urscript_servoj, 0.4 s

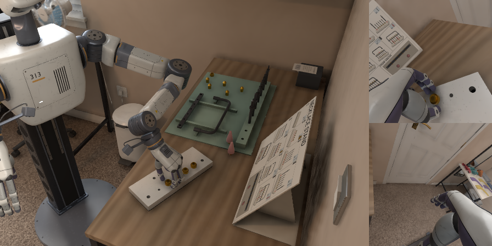R joints 91 71 -68 135 -112 103 -100, 442 -299 241, 0 0 -100, 91 -41 0, 96, tips 15 -12 123, 21 106 124, 4 106 125, -13 107 122, -28 104 102. L joints 70 35 -83 106 36 -84 82, 576 113 41, 0 0 -100, -98 -18 0, 32, tips 15 -22 125, 24 -69 126, 6 -69 126, -9 -40 63, -22 -40 57. Torso joints 636. Base. Camera 1135 -402 897, -54 57 -62, 73 68 -1
servoj([1.5836, 1.2411, -1.1946, 2.3499, -1.9529, 1.7904, -1.7375]) # right
rq_move(0) # right
set_thumb([0.015, -0.012, 0.123]) # right
set_index([0.021, 0.106, 0.124]) # right
set_middle([0.004, 0.106, 0.125]) # right
set_ring([-0.013, 0.107, 0.122]) # right
set_little([-0.028, 0.104, 0.102]) # right
servoj([1.2225, 0.6119, -1.4454, 1.8559, 0.6349, -1.4731, 1.4354]) # left
rq_move(169) # left
set_thumb([0.015, -0.022, 0.125]) # left
set_index([0.024, -0.069, 0.126]) # left
set_middle([0.006, -0.069, 0.126]) # left
set_ring([-0.009, -0.040, 0.063]) # left
set_little([-0.022, -0.040, 0.057]) # left
set_torso([0.636])
set_base([0.000, 0.000, 0.0000])

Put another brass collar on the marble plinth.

servoj([1.2371, 0.6166, -1.4335, 1.8700, 0.6525, -1.4911, 1.4291]) # left
rq_move(179) # left
set_thumb([0.015, -0.026, 0.124]) # left
set_index([0.024, -0.067, 0.126]) # left
set_middle([0.006, -0.068, 0.125]) # left
set_ring([-0.010, -0.040, 0.064]) # left
set_little([-0.021, -0.039, 0.058]) # left
